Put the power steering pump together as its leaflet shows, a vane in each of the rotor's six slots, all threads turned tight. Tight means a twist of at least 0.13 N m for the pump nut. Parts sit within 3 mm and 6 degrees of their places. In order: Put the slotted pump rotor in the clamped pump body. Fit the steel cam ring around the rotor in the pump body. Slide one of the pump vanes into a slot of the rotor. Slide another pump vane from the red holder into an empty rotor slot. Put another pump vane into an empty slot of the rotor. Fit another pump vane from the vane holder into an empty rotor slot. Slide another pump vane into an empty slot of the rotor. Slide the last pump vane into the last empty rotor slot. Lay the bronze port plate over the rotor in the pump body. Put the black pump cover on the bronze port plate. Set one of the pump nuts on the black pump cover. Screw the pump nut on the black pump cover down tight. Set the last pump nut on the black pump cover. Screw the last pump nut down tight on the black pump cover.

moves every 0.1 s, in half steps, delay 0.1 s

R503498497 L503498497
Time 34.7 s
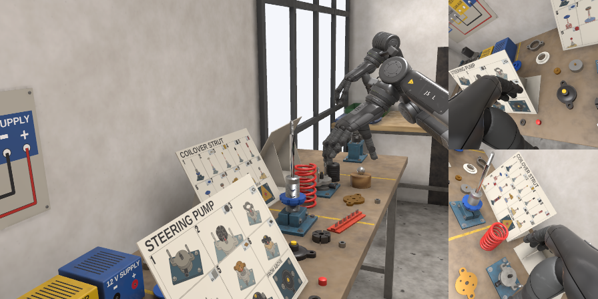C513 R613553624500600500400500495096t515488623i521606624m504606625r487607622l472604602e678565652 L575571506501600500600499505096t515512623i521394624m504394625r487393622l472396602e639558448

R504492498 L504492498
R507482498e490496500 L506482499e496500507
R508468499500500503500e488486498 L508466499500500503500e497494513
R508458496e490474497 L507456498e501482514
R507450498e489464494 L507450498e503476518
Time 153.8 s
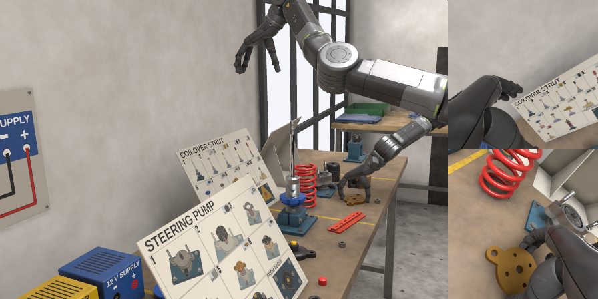C513 R612640620499600501416498555075t514499624i524590625m506590625r490540566l479539559e700570644 L526519579500600500588500453096t515512623i521394624m504394625r487393622l472396602e567517507

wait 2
Rt501504501i500499500m500499500
Rt501512501i500495500m500495500r500500498l500500499
Rt501521500i499491500m500491499r500500497l500500497
Rt501526499i499490500m500490499l501500497
Rr500500497
Rt502527499i499490500m500490499r500500497l501501498
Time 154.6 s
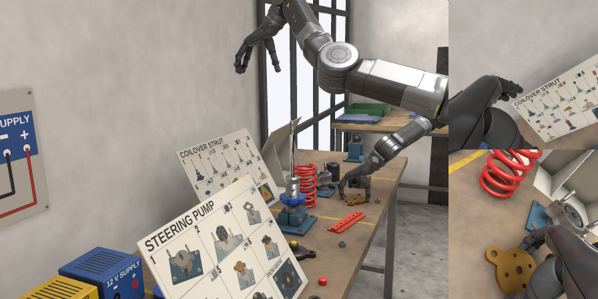C513 R612640619499600501416499555070t514501624i524586625m506587625r490540563l479539557e700570644 L526519579500600500588500453096t515512623i521394624m504394625r487393622l472396602e567517507

Rl500500498
Rr500500497l500500498
Rl500500498
R500498500r500501497l500501498
R500488500
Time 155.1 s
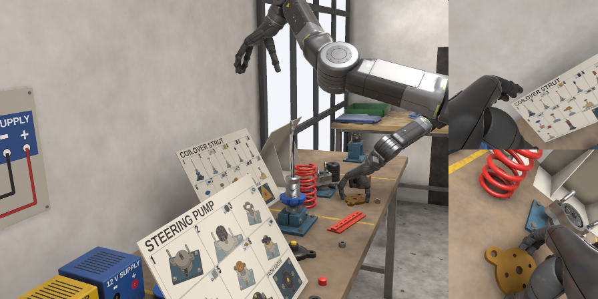C513 R612640620499600501416499555069t514502624i524586626m506586625r490540559l479540554e700570644 L526519579500600500588500453096t515512623i521394624m504394625r487393622l472396602e567517507

R499470504
R495446509i499489499r499501498l500501498
R491426521502498501500
R484410536500496500500
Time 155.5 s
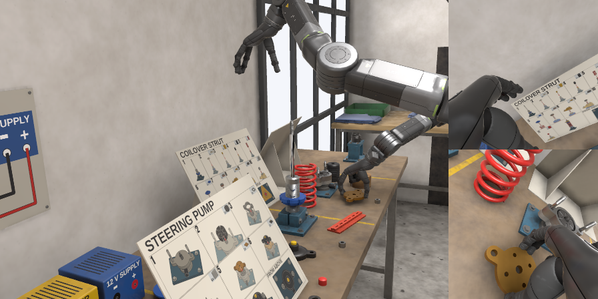C513 R611633622498600502416498554069t515503625i524587625m506587625r490541556l478541551e701566645 L526519579500600500588500453096t515512623i521394624m504394625r487393622l472396602e567517507

R477402556500494500500t501525498r500502499
R469402566500494500500
R460412571500494500500
R449426575500494500500
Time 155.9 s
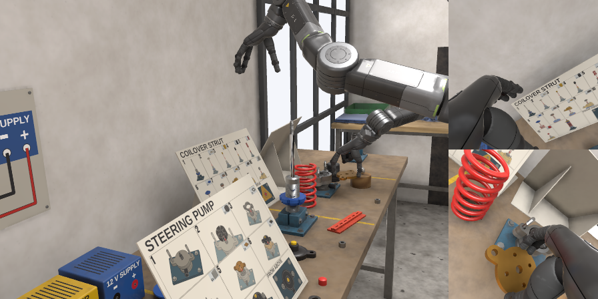C513 R607618632499600502414498552069t515503624i524587625m506587625r490543556l478541551e702559647 L526519579500600500588500453096t515512623i521394624m504394625r487393622l472396602e567517507

R437446577500494500500e462486508
R425466576500494500500e445498507
R432484563500496500500e445506504
R451502540e459512500
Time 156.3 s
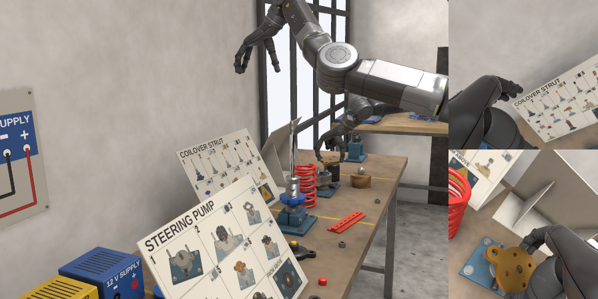C513 R594609647499600501412499548069t515503624i524587625m506587625r490543556l478541551e696556648 L526519579500600500588500453096t515512623i521394624m504394625r487393622l472396602e567517507

R476508519
hold
hold
hold
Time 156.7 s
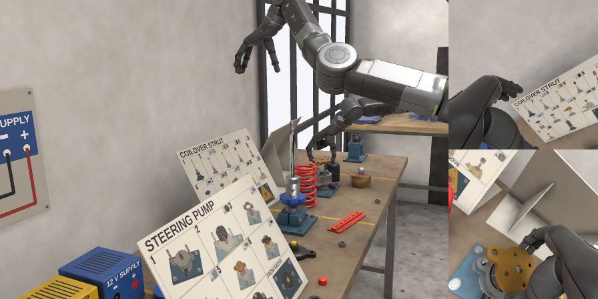C513 R589611651499600501412499548069t515503624i524587625m506587625r490543556l478541551e690558648 L526519579500600500588500453096t515512623i521394624m504394625r487393622l472396602e567517507

hold
R499502502501496498500t500524499m500489498
R499508504
R500512503501496498500
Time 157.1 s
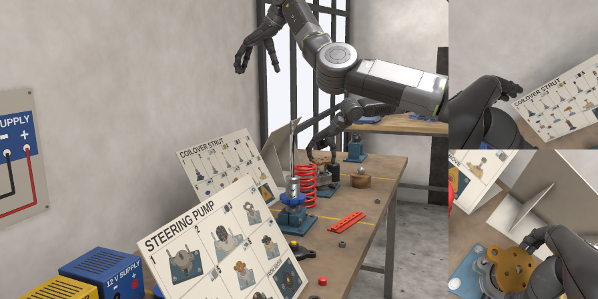C513 R589611652499600501411499546069t515503624i524587625m506587625r490543556l478541551e690558648 L526519579500600500588500453096t515512623i521394624m504394625r487393622l472396602e567517507

R501512498
R500514497
R501516498
R501520498
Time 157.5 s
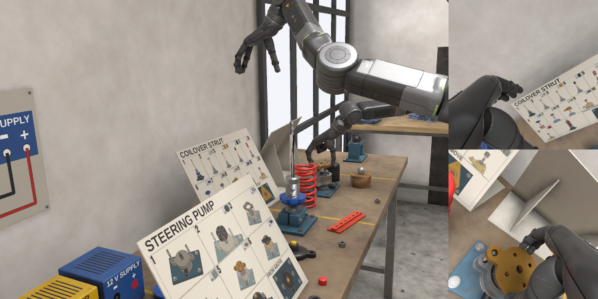C513 R589615652500600501411499545069t514503624i524587625m506587625r490543556l478541551e690559648 L526519579500600500588500453096t515512623i521394624m504394625r487393622l472396602e567517507

R501522498
R501524498
R503522497
R503518497
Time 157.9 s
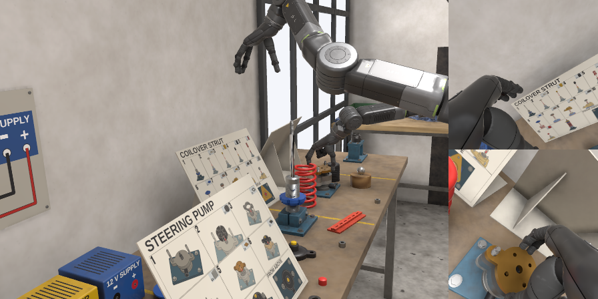C513 R589620652500600501411499546069t514503624i524587625m506587625r490543556l478541551e689561647 L526519579500600500588500453096t515512623i521394624m504394625r487393622l472396602e567517507

R501512498
hold
hold
hold
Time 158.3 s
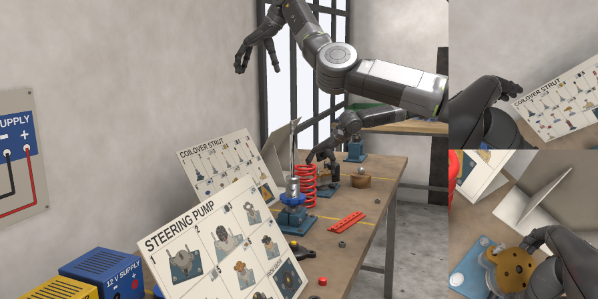C513 R589623652500600502411499545070t515502624i524587625m506587625r490543556l478541551e689563647 L526519579500600500588500453096t515512623i521394624m504394625r487393622l472396602e567517507

R501498498t500512500i500494500m500494499
Rt500499500i500499500m500499500
Ri500501500m500501500
Rt500499500i500502500m500502500
Rt500499500i500502500m500502500
Rt500498500i500503500m500503500
R501498496t500494500i500508500m500508500r500498504l500500502
Rt500496500l500499503
Rr500498507l501498506
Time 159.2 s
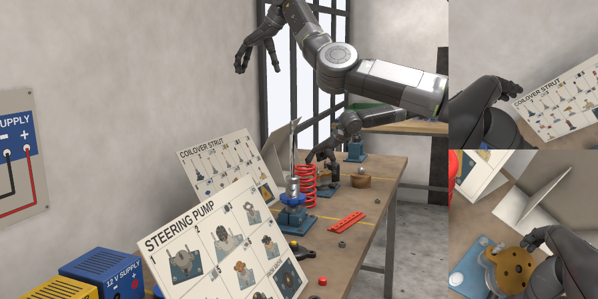C513 R589623652500600501411499546085t515496624i524596625m506596625r490541558l478541552e689563647 L526519579500600500588500453096t515512623i521394624m504394625r487393622l472396602e567517507

Rl500499503
R500490497r500500503
R501476496r500500502l500500502
R501454486502496501500t500506500i499494500m500494500r500500503l501499504
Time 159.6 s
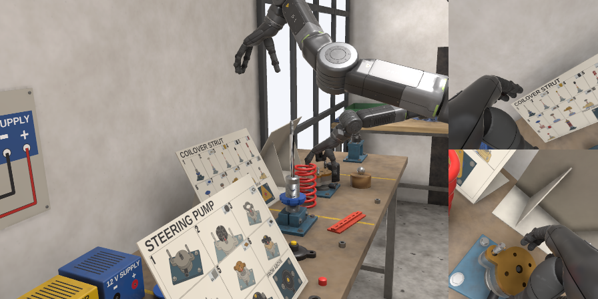C513 R589622652500600501411499546086t515496624i524597625m506597625r490541563l478540556e689562647 L526519579500600500588500453096t515512623i521394624m504394625r487393622l472396602e567517507

R504436467500492500500t500512500i499488500m500488500
R505422440500486500500t500512500i500487500m500488500
R510416412500478500500t500512500i500488500m500488500
R511414392500474500500t500511500i500489500m500489500e499472507
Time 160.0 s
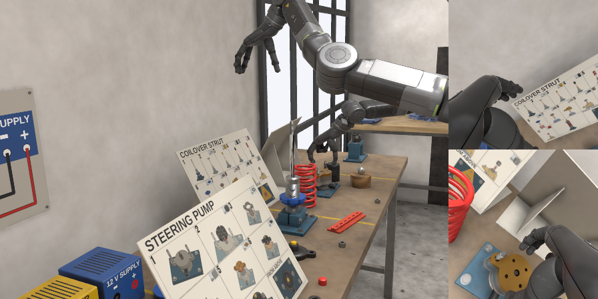C513 R590610645499600502408499540063t515507624i524585625m506585625r490541566l479539559e690559648 L526519579500600500588500453096t515512623i521394624m504394625r487393622l472396602e567517507

R512414385500472500500t500510500i500495500m500495500
R508420383498472499500t500503500i500495500m500495500
R505430380498472499500t500502500i500498500
R499444375498472499500t500501500i500498500m500498500
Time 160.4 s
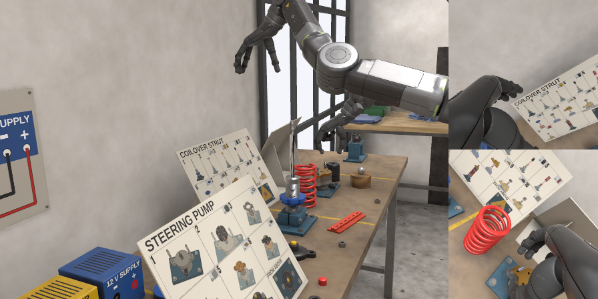C513 R592595623499600502403499522045t515517624i524576625m506577625r490541566l479539560e689555649 L526519579500600500588500453096t515512623i521394624m504394625r487393622l472396602e567517507

R493458373498472499500t501510499i500495499m500495499r500500498l500500498
R486474369498472499500t500502500i500499500m500499500r500499500l501500500
R479490369500472500500t500499500i500501500m500501500l500500501e407512481
R473504366500472500500r500500501l500500501e398514473
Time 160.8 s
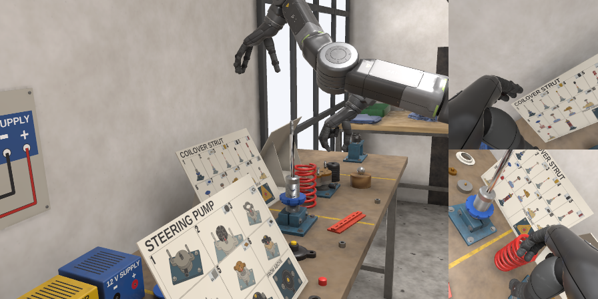C513 R590588596499600501400499502039t515520624i524574625m506574625r490540566l479539559e672556647 L526519579500600500588500453096t515512623i521394624m504394625r487393622l472396602e567517507

R468514365500474500500t500498500
R463524369498476499500
R455530372498478499500
R447538379500478500500
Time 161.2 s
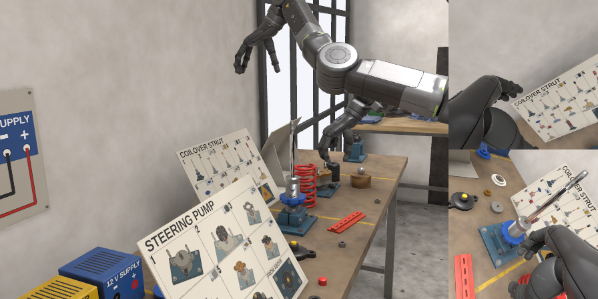C513 R584592574500600501401500487042t515518624i524575625m506576625r490540566l479539560e656560641 L526519579500600500588500453096t515512623i521394624m504394625r487393622l472396602e567517507

R441544386500480500500
R434552394499482502500e420526427
R428558402499484502500e429526423
R421562407499486502500
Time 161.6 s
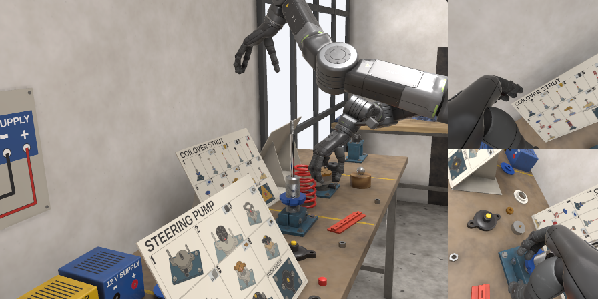C513 R570602550500600501404500473042t515518624i524575625m506576625r490540566l479539560e635567623 L526519579500600500588500453096t515512623i521394624m504394625r487393622l472396602e567517507

R417568411499488502500
R413568413499488502500
R414570416499488502500
R420562424500488503500e454512405
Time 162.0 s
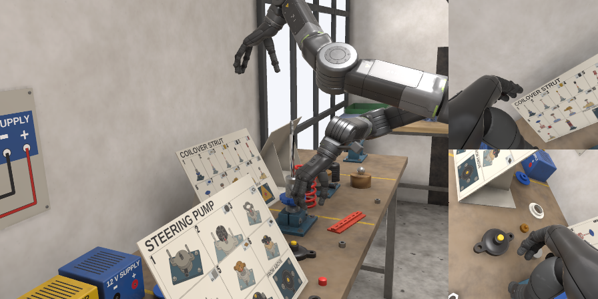C513 R556614535501600500406501465042t515518624i524575625m506576625r490540566l479539560e626571610 L525519579500600500588500453096t515512623i521394624m504394625r487393622l472396602e567517507

R431556433500490503500e458494416
R448540450500494503500e467484436
R464528468499496502500e478490454
R480512486
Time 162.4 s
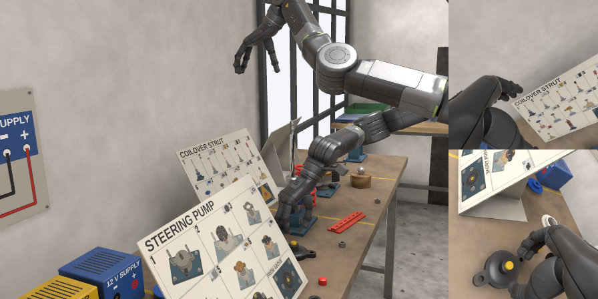C513 R543624522501600501409501460042t515518624i524575625m506576625r490540566l479539560e617571593 L525519578500600500588500453096t515512623i521394624m504394625r487393622l472396602e567517507

R493504496
hold
hold
hold
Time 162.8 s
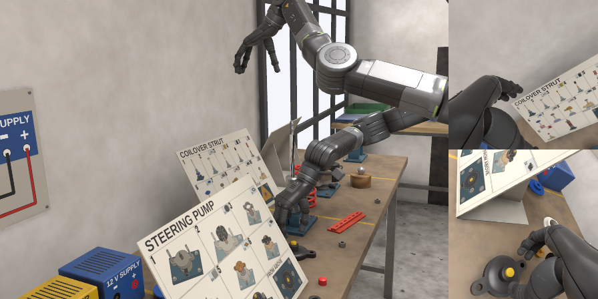C513 R541626521500600500409501459042t515518624i524575625m506576625r490540566l479539560e616571589 L525519579500600500588500453096t515512623i521394624m504394625r487393622l472396602e567517507

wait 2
R502498501
R503498503
hold
R503498503
hold
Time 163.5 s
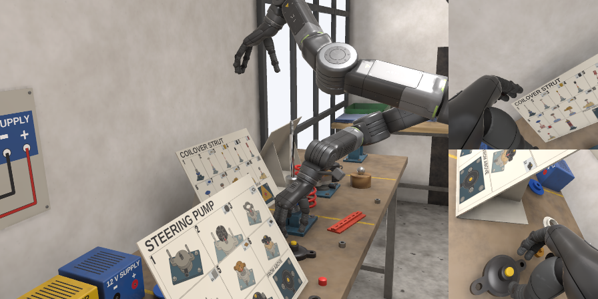C513 R541626522500600500409500459042t515518624i524575625m506576625r490540566l479539560e616571590 L525519579500600500588500453096t515512623i521394624m504394625r487393622l472396602e567517507

hold
R503510500
R504522498
R504534498
R503536500
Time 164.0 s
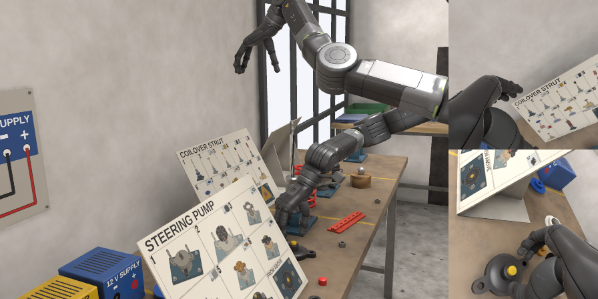C513 R541629521500600500409500459042t515518624i524575625m506576625r490540566l479539560e617572589 L525519579500600500588500453096t515512623i521394624m504394625r487393622l472396602e567517507

R503534500500498500500
R503524500
R503512500
hold
